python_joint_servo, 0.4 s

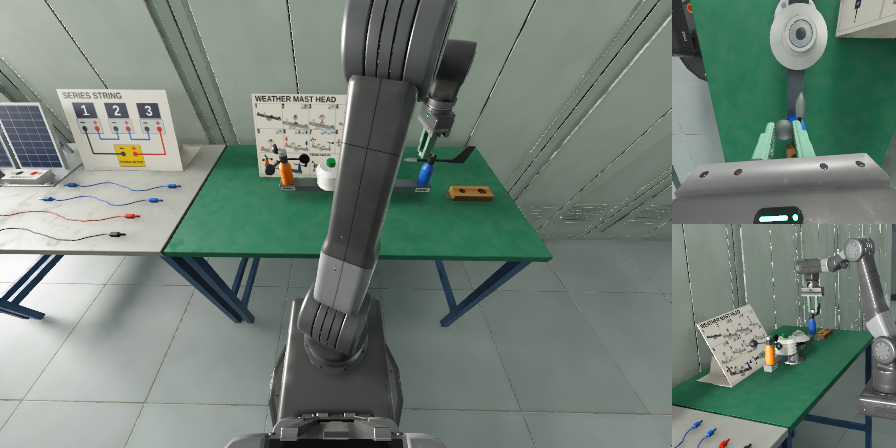R joints 23 29 68 0 83 -118, 508 -264 214, 0 1 -100, 100 8 0, 24. Torso joints 350. Base. Head 0 50. Camera -92 -1 588, 64 0 -77, 0 -100 0
arm.servo_j([0.410, 0.506, 1.186, 0.005, 1.456, -2.057])
arm.gripper.move(0.024)
torso.move(0.350)
base.move(0.000, 0.000, 0.000)
head.move(0.000, 0.871)

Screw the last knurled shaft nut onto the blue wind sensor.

arm.servo_j([0.462, 0.608, 1.027, 0.001, 1.505, -2.413])
arm.gripper.move(0.000)
